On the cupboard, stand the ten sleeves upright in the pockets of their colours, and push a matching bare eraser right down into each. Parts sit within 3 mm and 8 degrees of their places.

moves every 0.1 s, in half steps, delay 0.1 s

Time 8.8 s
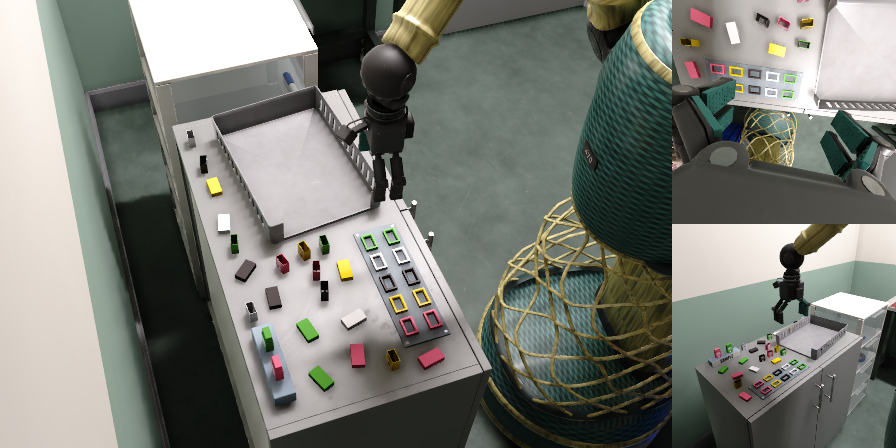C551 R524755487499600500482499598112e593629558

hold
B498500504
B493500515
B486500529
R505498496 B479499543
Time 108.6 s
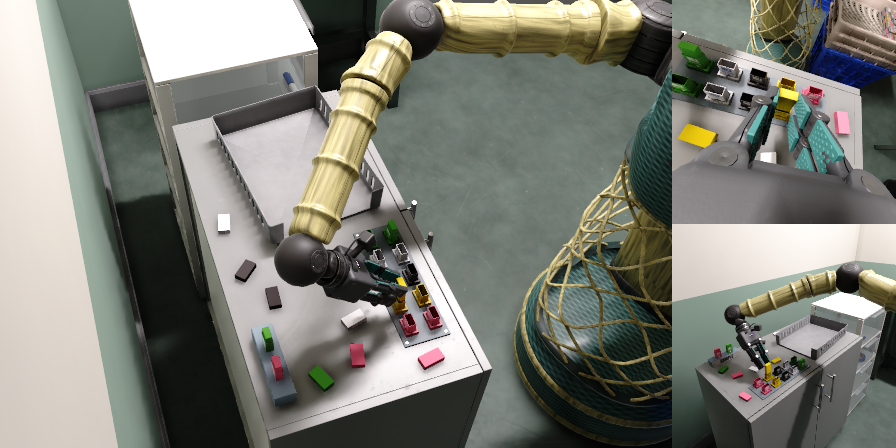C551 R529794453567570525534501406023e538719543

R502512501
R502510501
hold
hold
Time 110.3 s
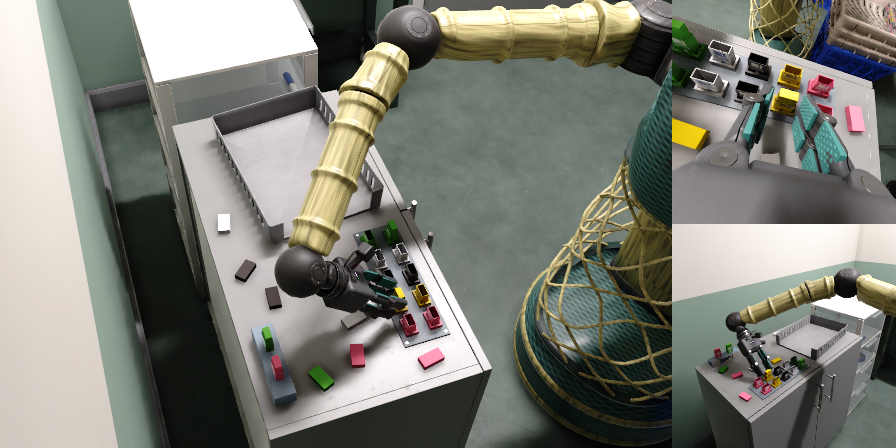C551 R529802453567570525534501406036e537724543

hold
hold
R507464490500498500500
R516434475500496500500
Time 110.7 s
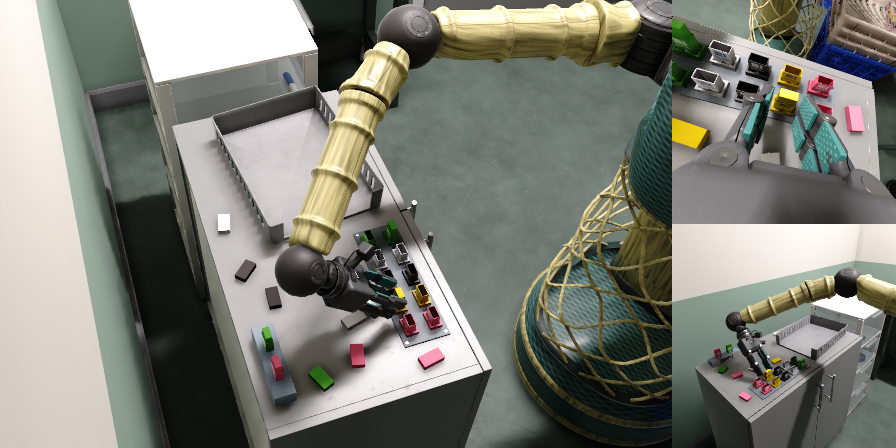C551 R529801453567570525534501406036e537724543

R533442438499490502500
R551472405500484500500
R560500389500482500500
R559512395500484500500e536526395
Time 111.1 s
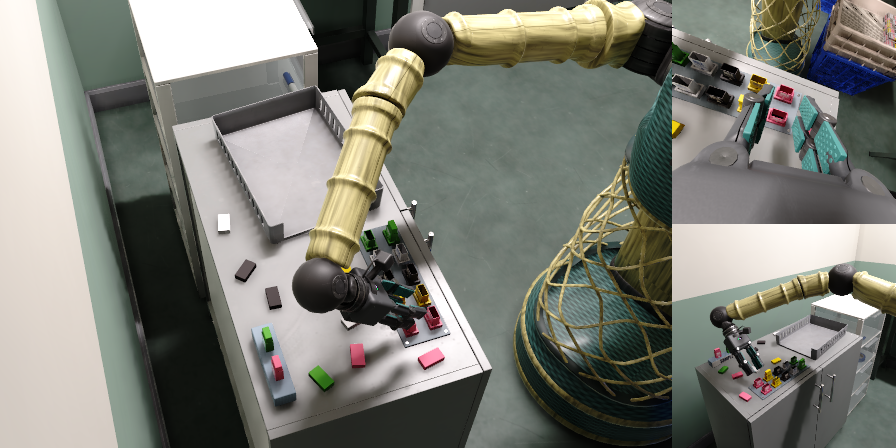C551 R537791437564570530542501409036e541719531

R542516430498490499500
R522520464498494499500
R507514488
hold
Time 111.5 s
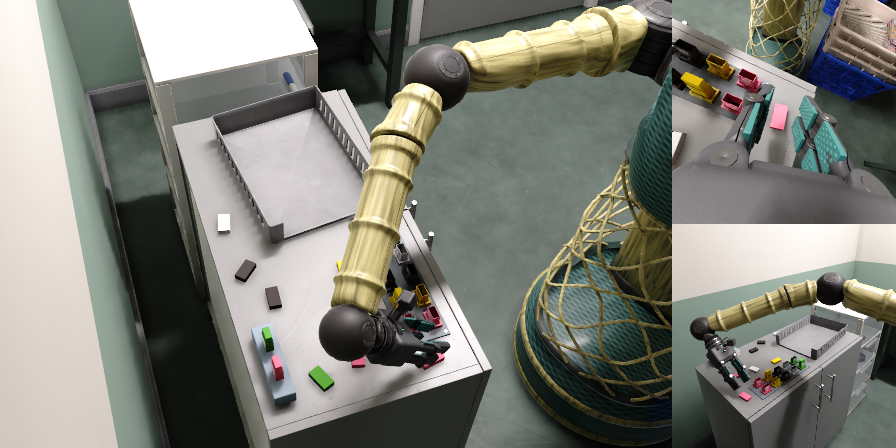C551 R545795424562570535549500413036e547724515

hold
hold
R500522500
R502542501
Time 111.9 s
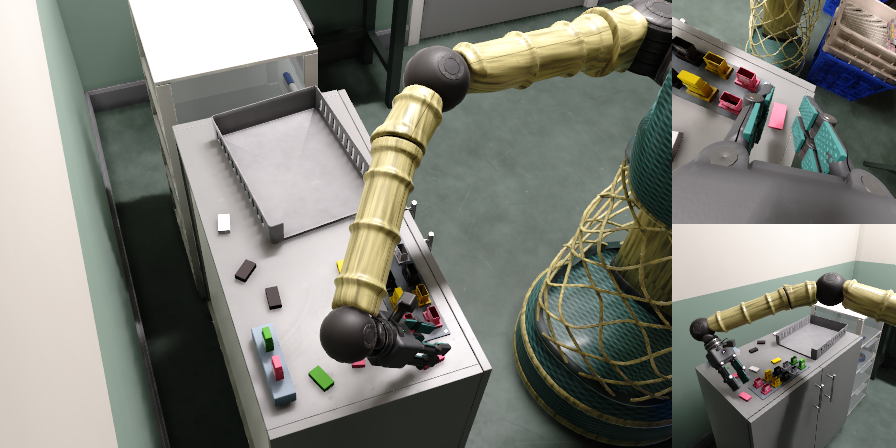C551 R545796424562571535549500413036e547724514

R502544501
R500532500
R501520498
R501510498
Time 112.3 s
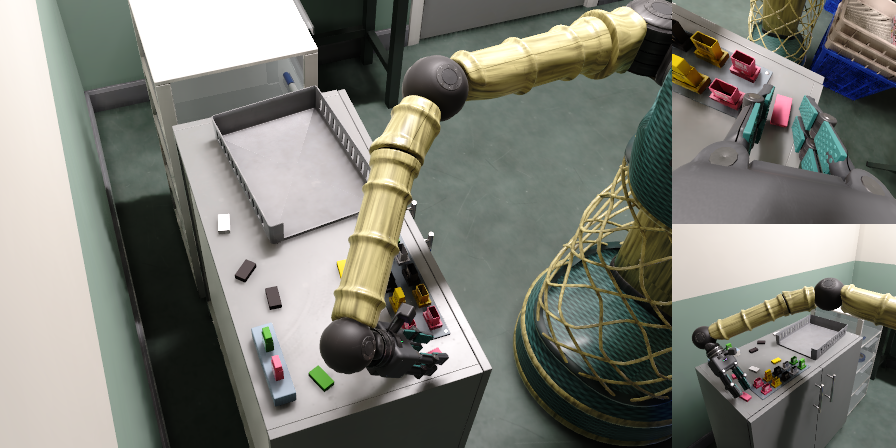C551 R545804424562570535549500413036e547729513

R500504500
hold
R499500502500500500479
hold
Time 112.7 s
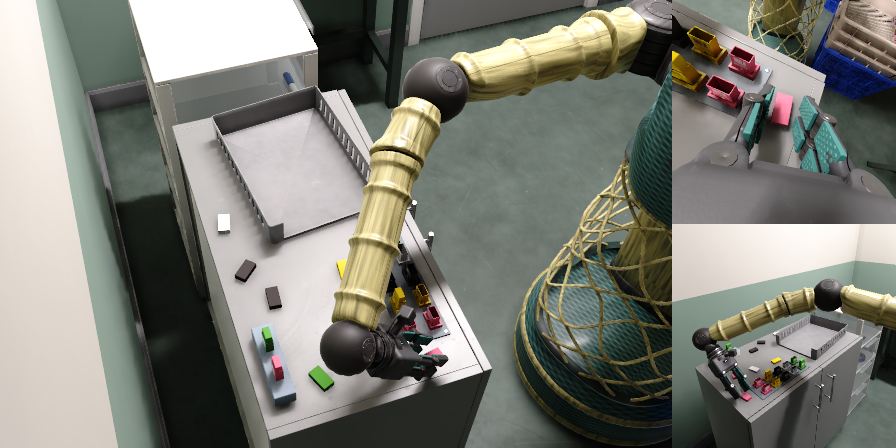C551 R545805424562570535549500413036e547729513

hold
hold
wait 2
R503498499500500500490
hold
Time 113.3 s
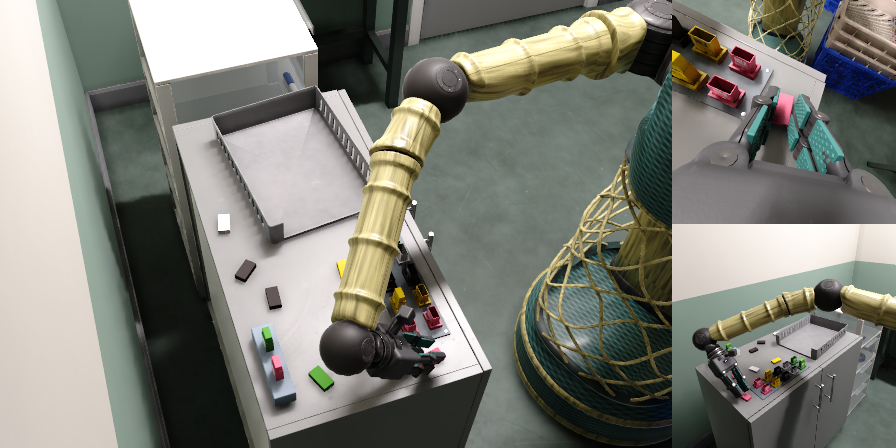C551 R545805424562570535549500413023e547729513

R500500500
hold
hold
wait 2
R506472510492500519500
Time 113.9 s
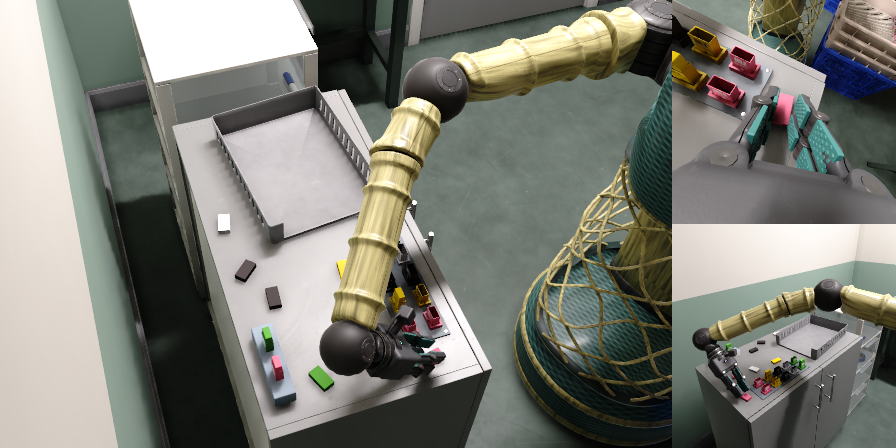C551 R545805424562570535549500413023e547729513

R509446521485502537500
R515436531478506549500e486380597
R519446533475506555500
R517456532473506558500
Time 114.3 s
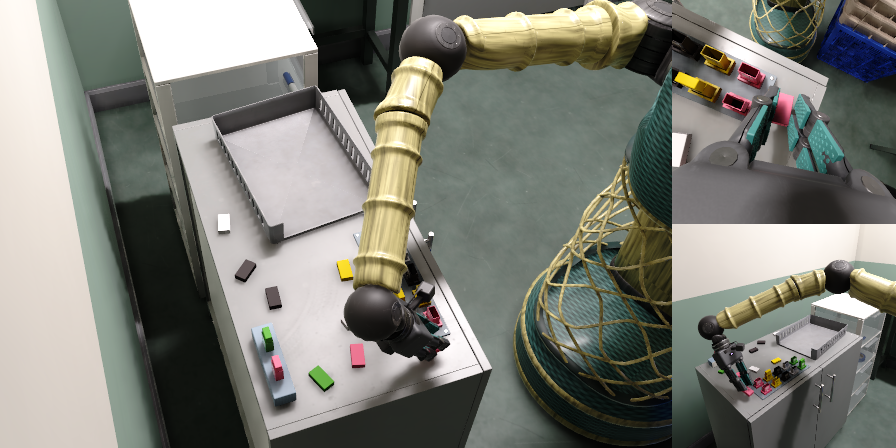C551 R547797428544586526547503412023e545712526

R516462534473506558500
R520470535475506559500e531392569
R520482535475506559500e541398551
R518494535475506559500e553400528
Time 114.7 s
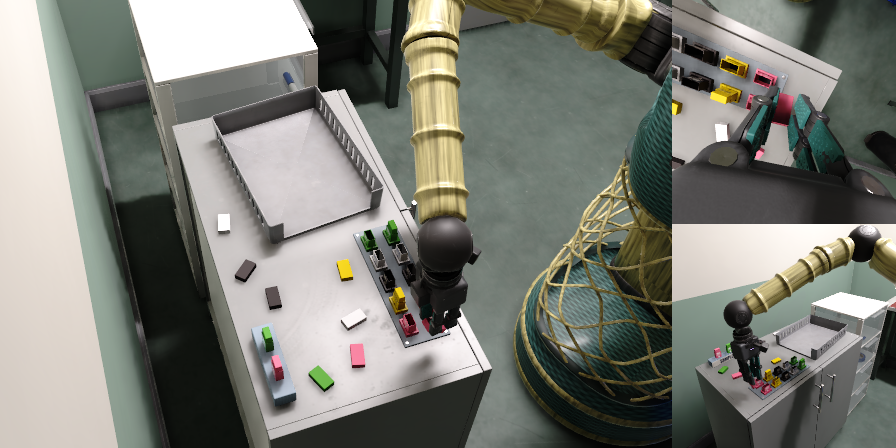C551 R550789436502600505541504409023e549686544

R520500534476506557500e562404504
R519506533477504556500e565418480
R517512532480504555500e558438463
R514514528480506550500e541466454
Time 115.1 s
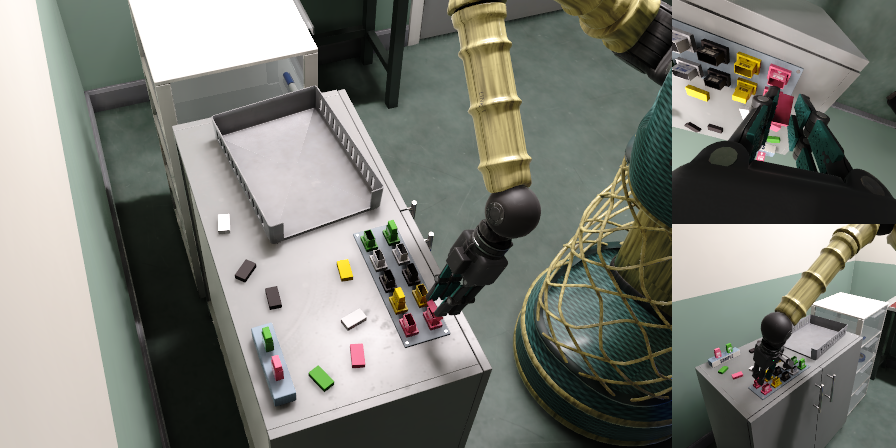C551 R554789444459590486536502407023e562666547

R511512522481506544500e525488450
R507512513488504527500
R503510504496502512500
hold
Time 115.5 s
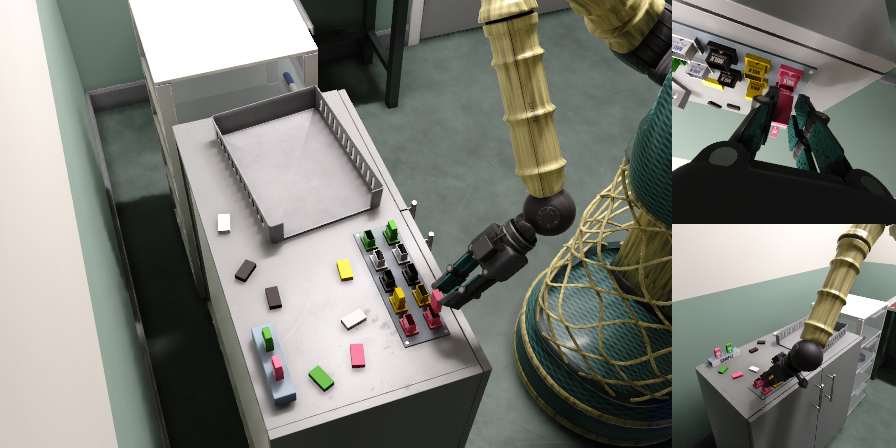C551 R556792449434571477533499406023e568662539

hold
hold
hold
R500508500
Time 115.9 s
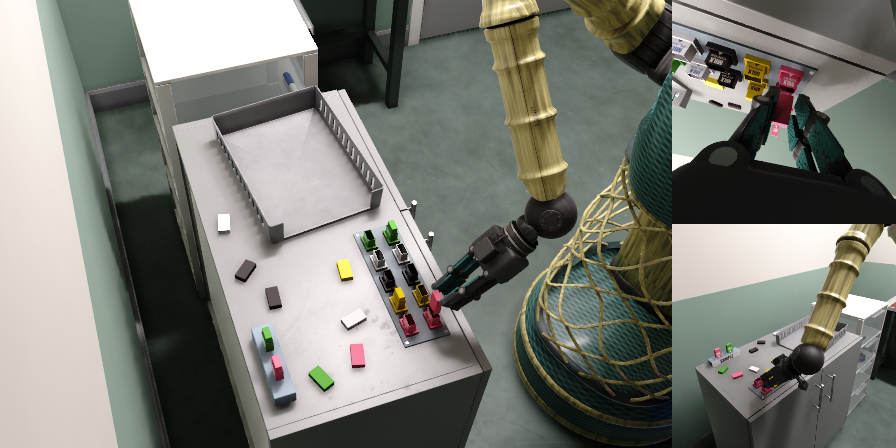C551 R556792449433570477533500405023e568662537

R500514500
R501514498
R501512498
R502514501
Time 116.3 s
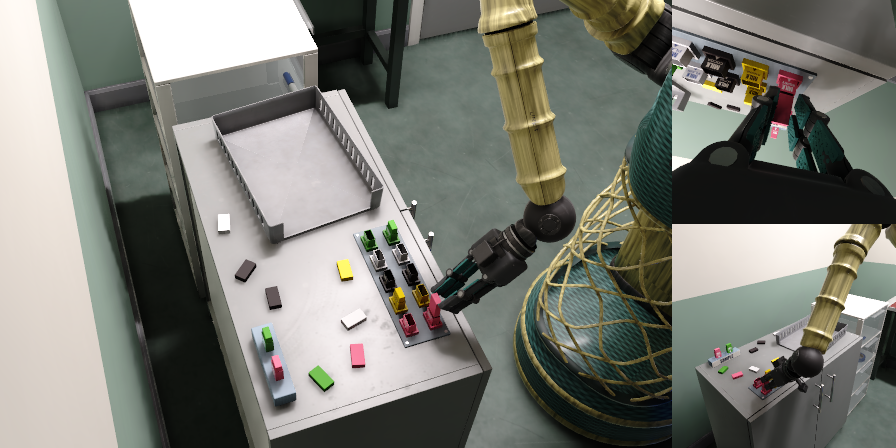C551 R556795448433570477533500405023e567663536

R502514501
hold
R500504500
hold
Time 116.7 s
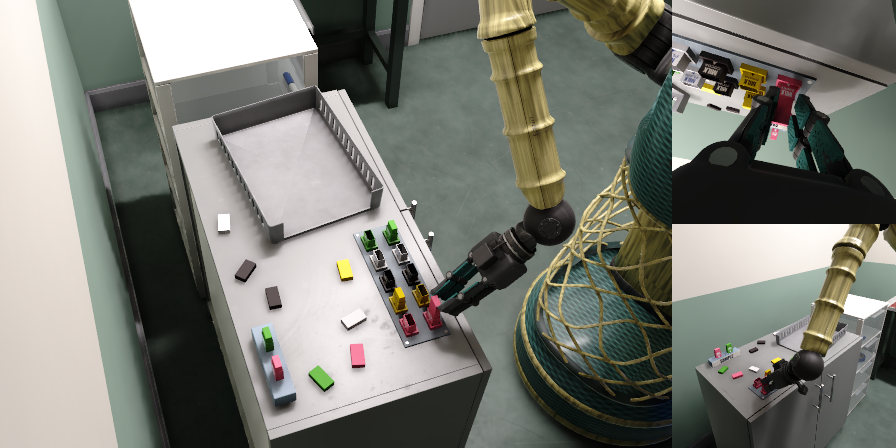C551 R556797448432570477533500405023e567665534

hold
R500514500
R500526500e486520492
R500536500
R500540500
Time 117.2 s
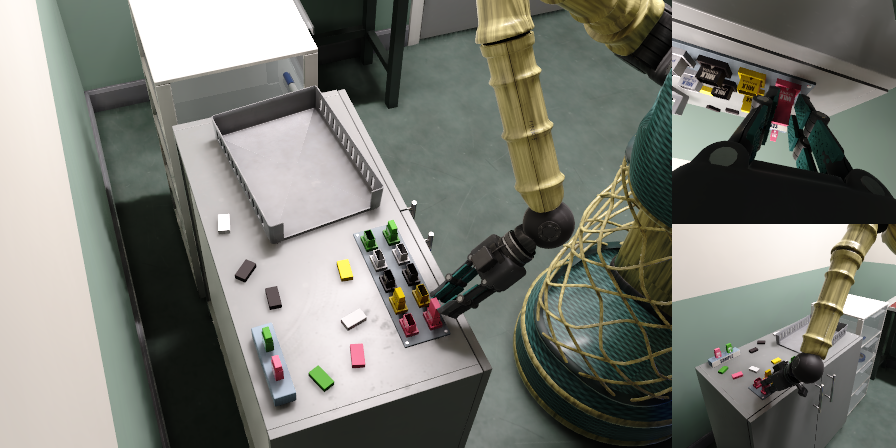C551 R556799448432570476532500405023e566666533

R500530500
R500518500
hold
hold
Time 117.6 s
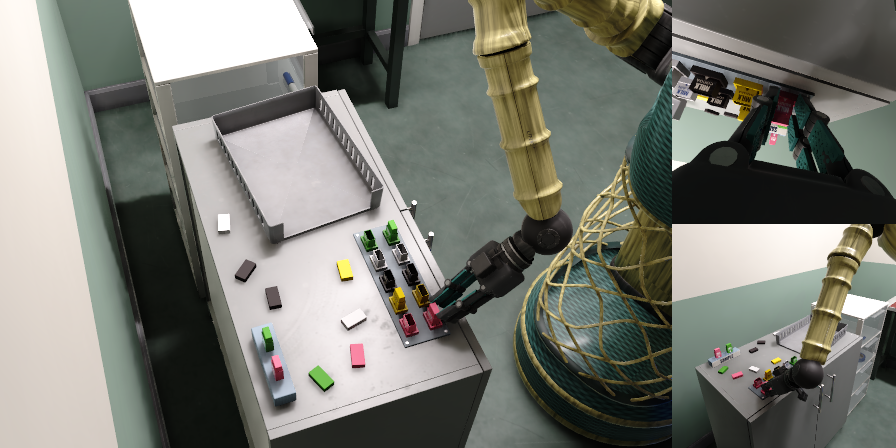C551 R556803448431569476532500405023e565669530

R499506502
R499500502500498496513
R500498500
R500498500501500498500
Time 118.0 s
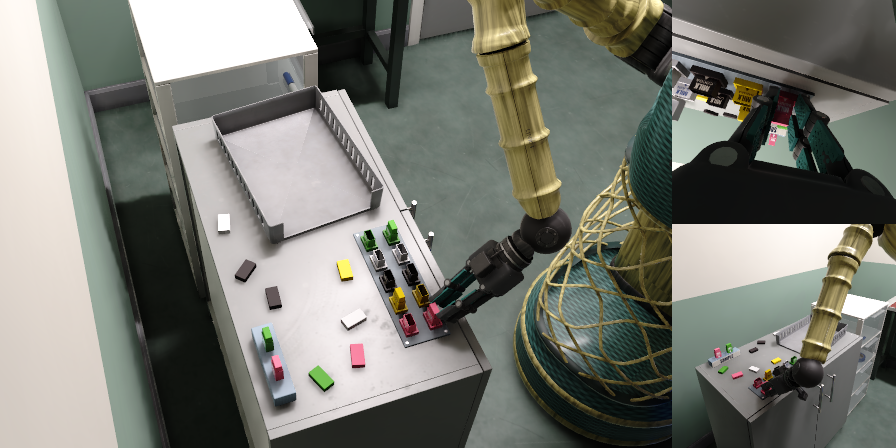C551 R556803449433570476533499406026e565669531

hold
hold
hold
R496466498500502500500e508480518
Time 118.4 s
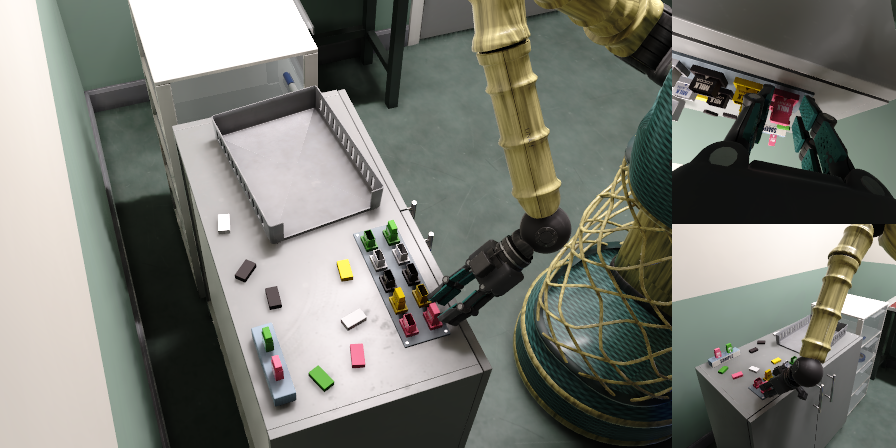C551 R556803448433570476533499406036e565669531

R490432493500508500500e521460529
R469424477500520500500e527462510
R444440461500534500500e525482479
R420464446501550498500e518508446
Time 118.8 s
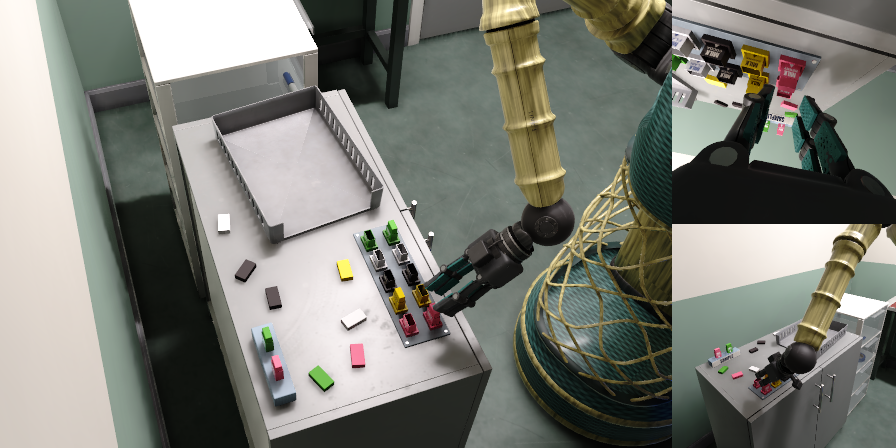C551 R551789445431570483522499403036e568663535

R406480438500558500500e508534422
R402494434502560501500e499556409
R402508434502562501500e494574401
R404520437499560502500e493588403
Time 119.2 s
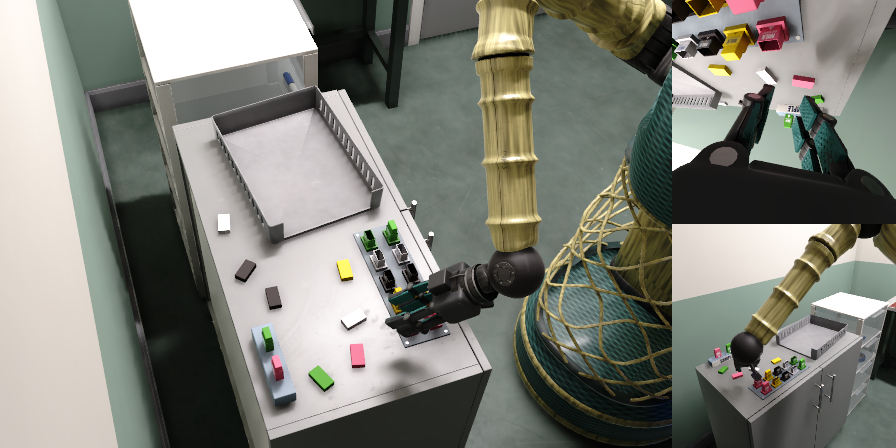C551 R531786432431571515479500402036e570669520

R405524440499556502500e493600408
R415524447499550502500e494604413
R424522452501544503500e499604422
R431522459500540504500
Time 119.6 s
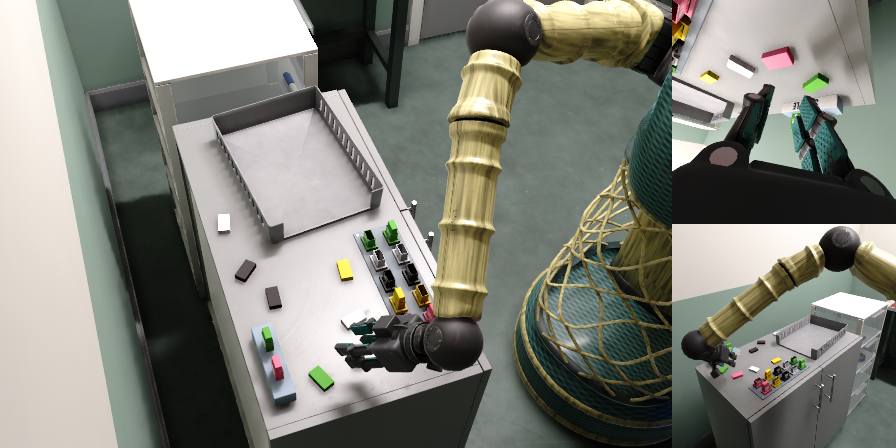C551 R512791419444572541441500419036e569690501

R447524467500530504500
R462520477501520503500
R480510491499510502500
R494504499
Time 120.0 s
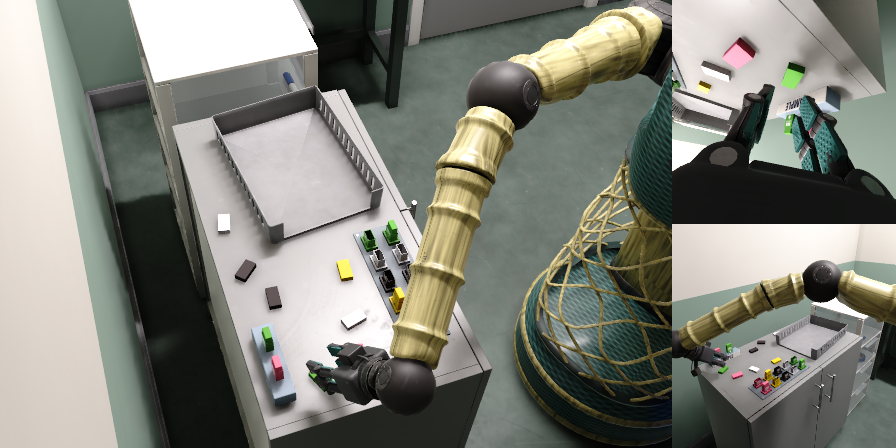C551 R502795412453571552425500433036e570710487

hold
hold
R500524500
R501542503
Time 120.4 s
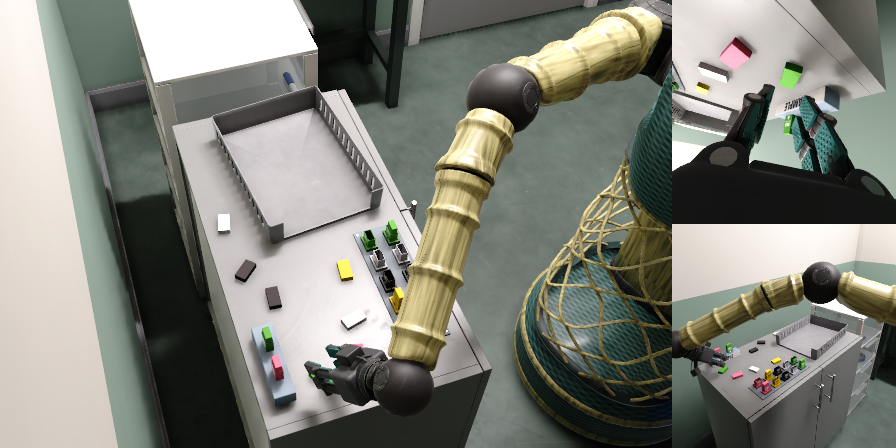C551 R502795412453571552425499433036e570711487

R501546503
R500532500e495522497
R501518498e496516498
R500510500e496510498
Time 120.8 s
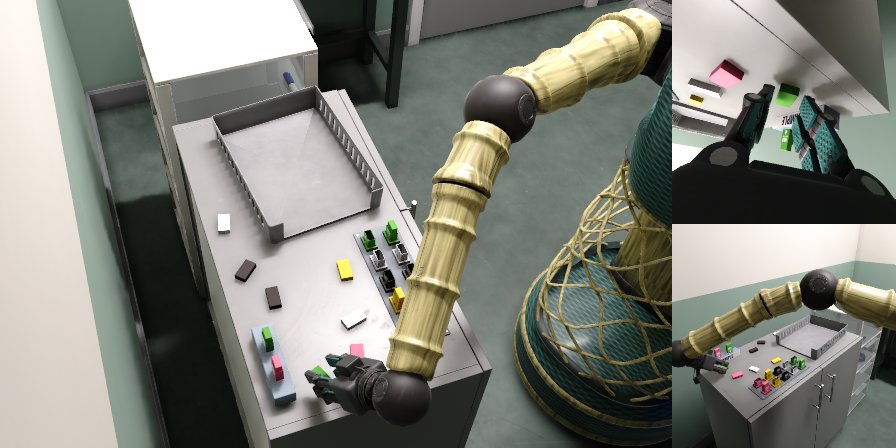C551 R502804412453571552426499433036e570716486

hold
hold
R500498500499500502479
hold
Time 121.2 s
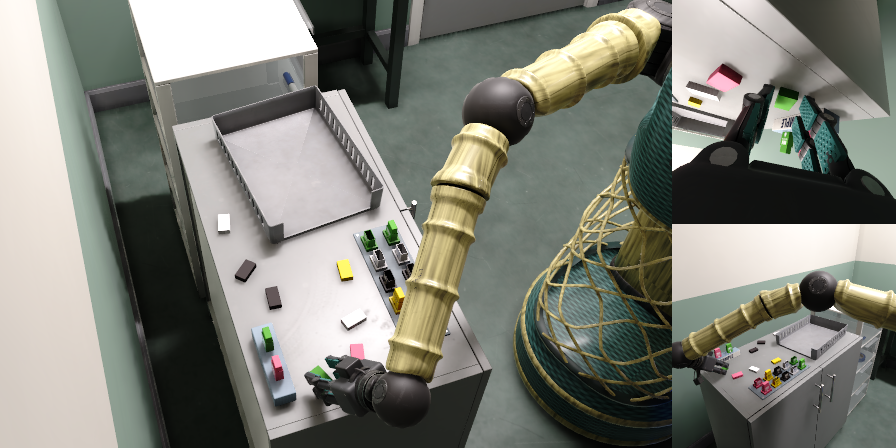C551 R502805412453571552426499433036e569717486

hold
hold
hold
hold
R503488506500498496500
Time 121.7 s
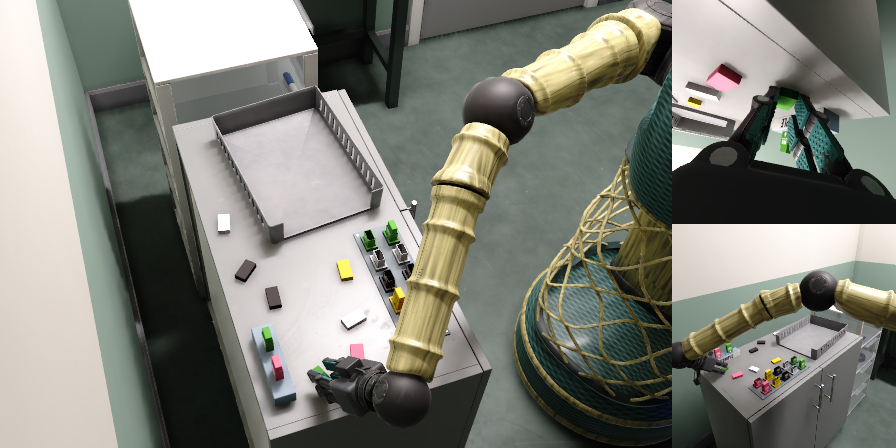C551 R502805412452571552426498433023e569717486

R505474516498496490500
R509466546494486474500
R515466574489476458500
R517464591485472447500e425432653
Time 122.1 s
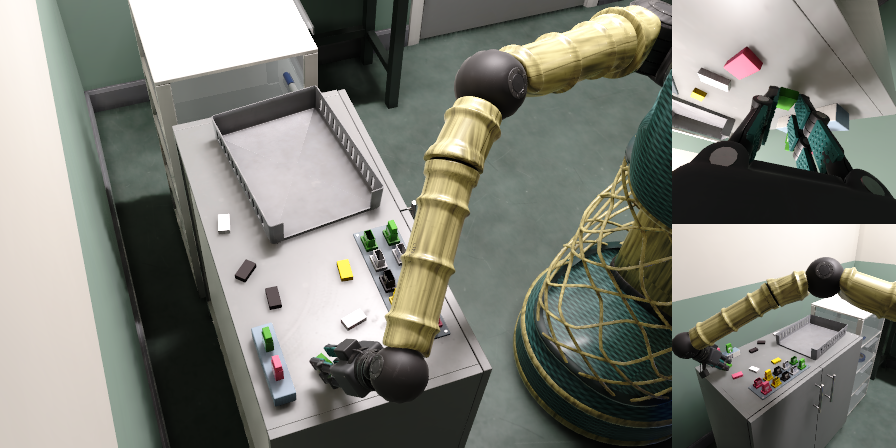C551 R503800419458578546432506427023e566709493

R521468593485470444500e426458660
R519472592484468441500e433478659
R518476594486470442500e442500650
R518480594486470442500
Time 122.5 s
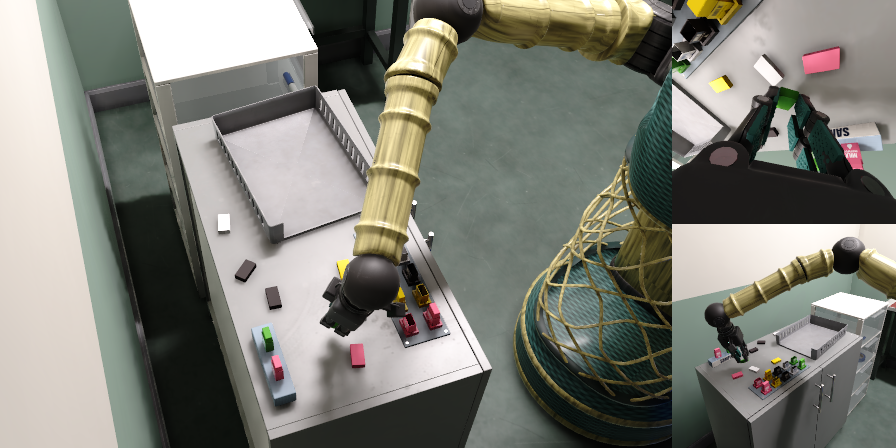C551 R507793439485594530457521412023e550697526

R517486595486468442500
R516488593486468442500
R519492592486470442500e468552601
R516496593487470443500e474558591
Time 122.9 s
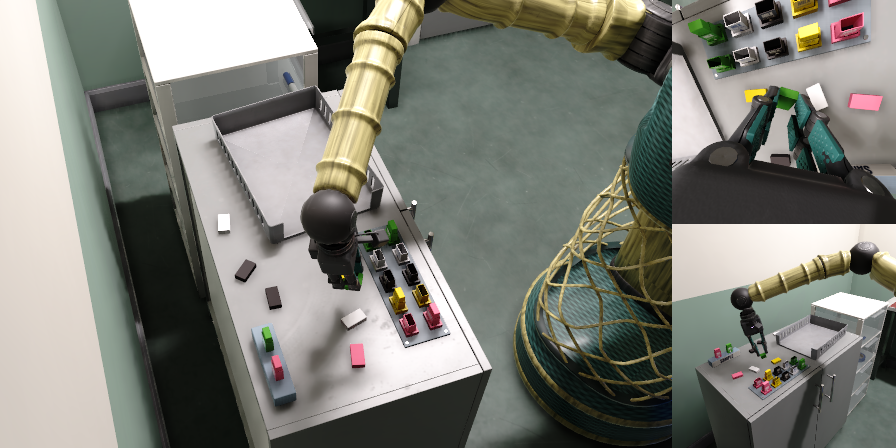C551 R510790460519596520489522403023e541702554

R516498593487468443500e479558577
R517502591486468442500
R517504586487470443500
R515506574489474453500
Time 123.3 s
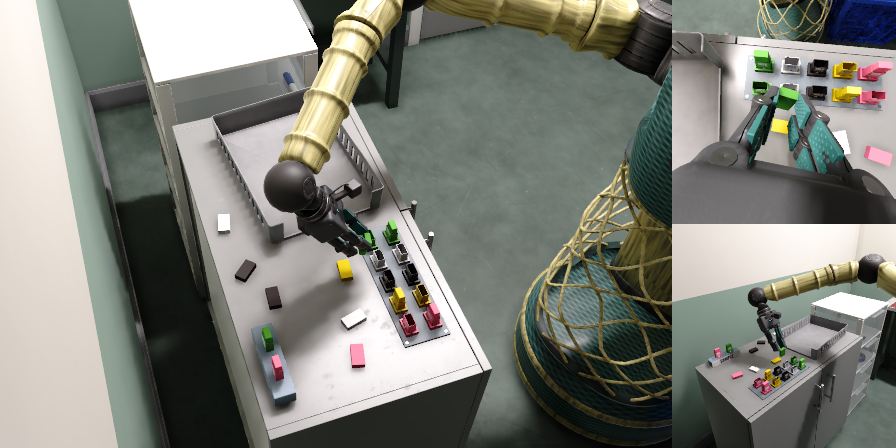C551 R514790479553583519519510402023e536714572

R512508554492480464500
R507506529497488480500
R502506508
hold
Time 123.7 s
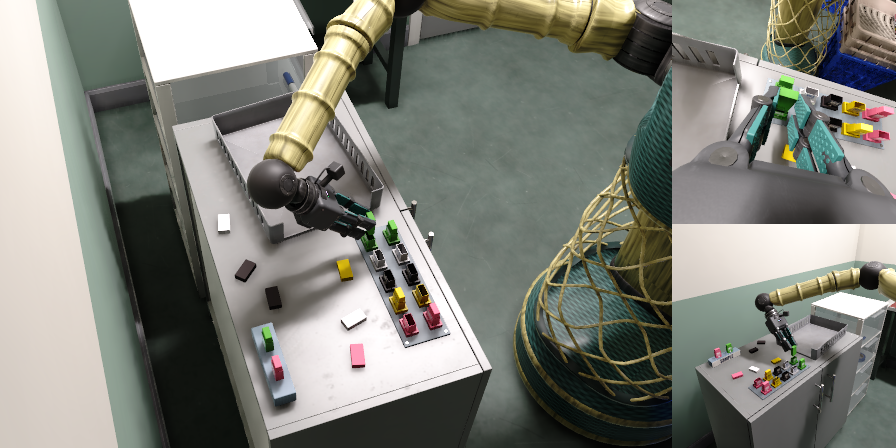C551 R515791489567571523532500405023e534721578

hold
hold
R503510499498500499500
R503518499
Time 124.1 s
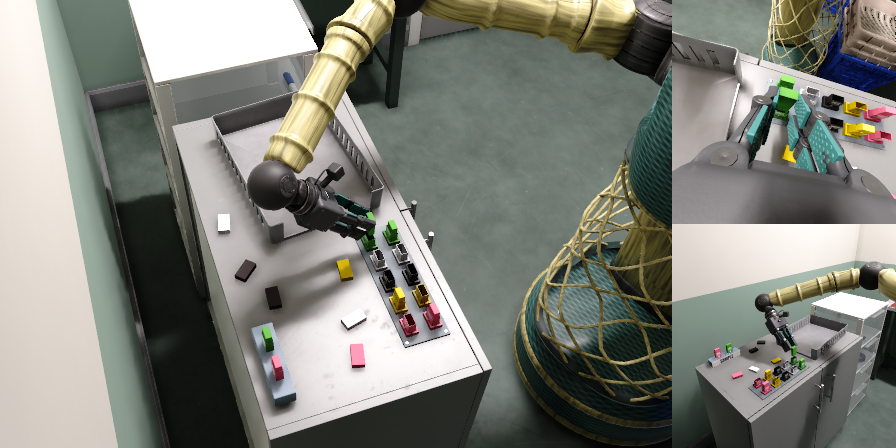C551 R515792489567571523533500405023e534721578

R502518501
R500512500
R500510500
R503512499
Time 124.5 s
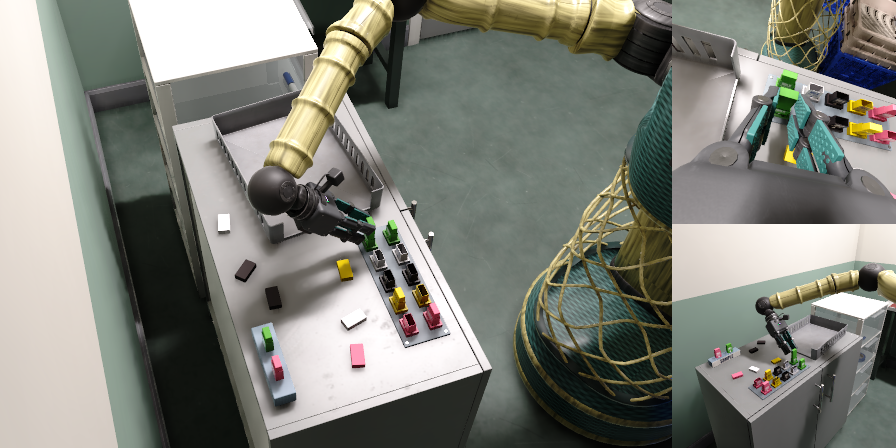C551 R515796489567570523533499405023e534723578

hold
R500506500
hold
hold
R500514500499500502500
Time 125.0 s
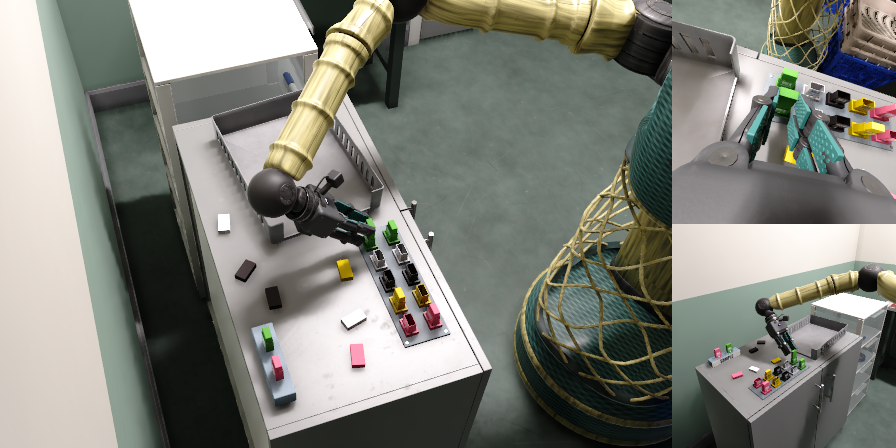C551 R515797489568570523533499406023e534724577

R500524500
R500536500
R502540501499502502500e496522503
R502532501
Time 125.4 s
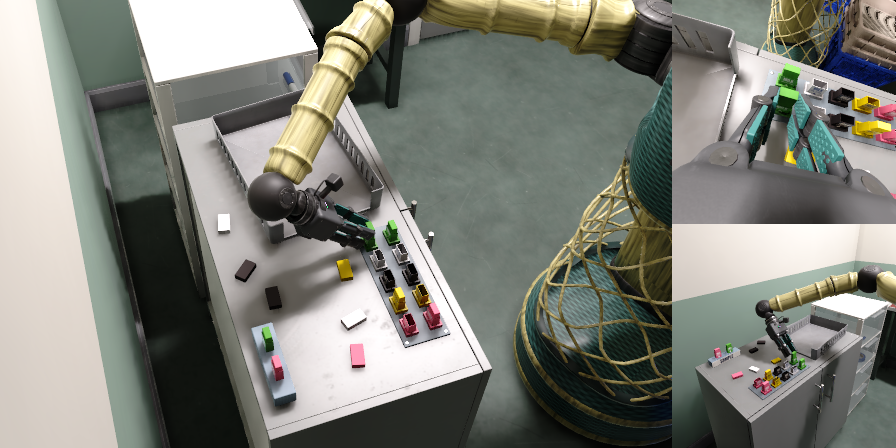C551 R515800489568570523533499406023e533725576

R502518501
R502514501
hold
hold
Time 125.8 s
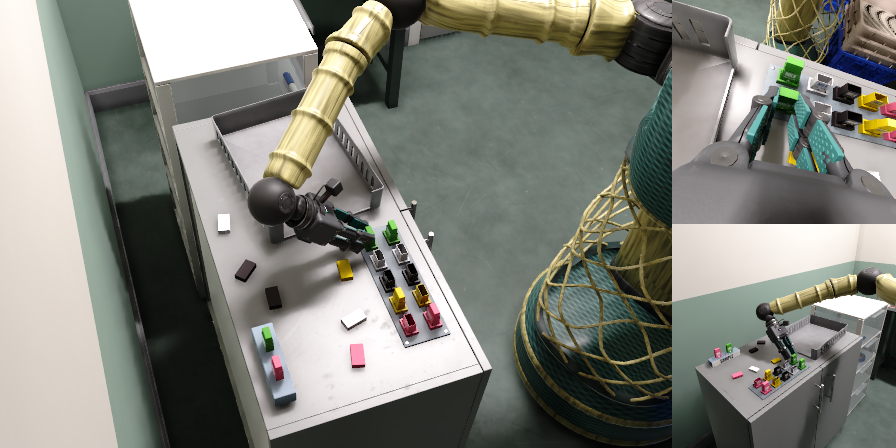C551 R515803489568570522532499405023e533727576

R500506500
R502498501500500504513
R502496501
R501496498499500502500
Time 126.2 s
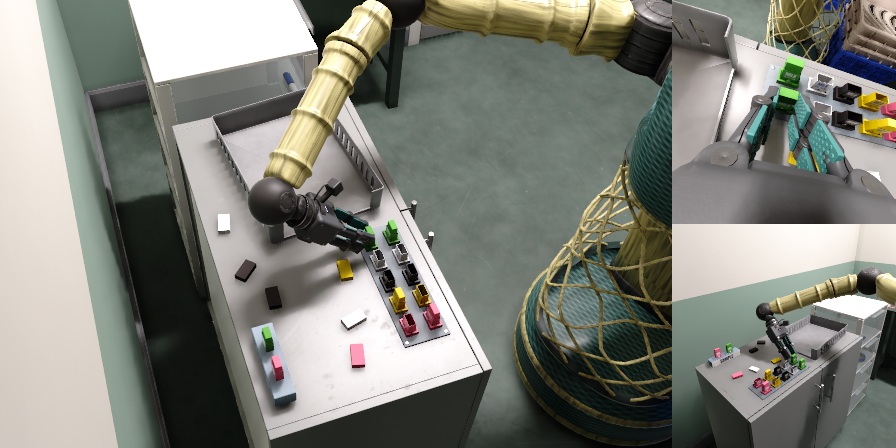C551 R515803489568570522532499405029e533727577

hold
hold
hold
R500484500500504500500
